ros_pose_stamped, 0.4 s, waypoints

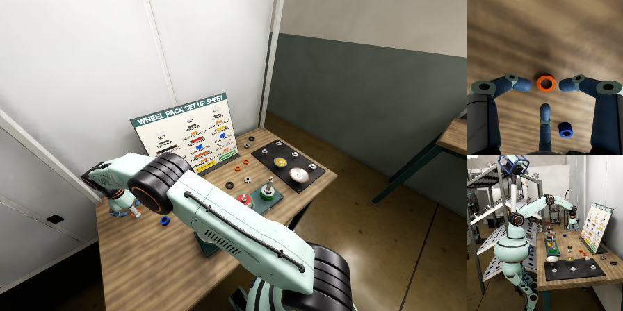R 564 323 877, 0 0 -100, -19 -98 -1, 47, tips 0 -32 133, 27 16 132, -27 16 132. Base. Head -36 44. Camera 38 161 1536, 58 -43 -69, -59 -80 0
pose: {position: {x: 0.5641, y: 0.3235, z: 0.8766}, orientation: {x: -0.996, y: 0.095, z: -0.002, w: 0.002}}
gripper: {position: 0.0472}
thumb: {thumb_x: 0.0000, thumb_y: -0.0319, thumb_z: 0.1326}
index: {index_x: 0.0272, index_y: 0.0161, index_z: 0.1324}
middle: {middle_x: -0.0269, middle_y: 0.0159, middle_z: 0.1322}
base: {forward: 0.0000, left: 0.0000, turn_left: 0.000}
head: {pan: -0.636, tilt: 0.765}

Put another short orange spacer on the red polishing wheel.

pose: {position: {x: 0.5677, y: 0.3210, z: 0.8505}, orientation: {x: -0.995, y: 0.095, z: -0.005, w: 0.006}}
gripper: {position: 0.0330}
thumb: {thumb_x: 0.0000, thumb_y: -0.0230, thumb_z: 0.1326}
index: {index_x: 0.0207, index_y: 0.0122, index_z: 0.1324}
middle: {middle_x: -0.0204, middle_y: 0.0120, middle_z: 0.1322}
base: {forward: 0.0000, left: -0.0001, turn_left: 0.000}
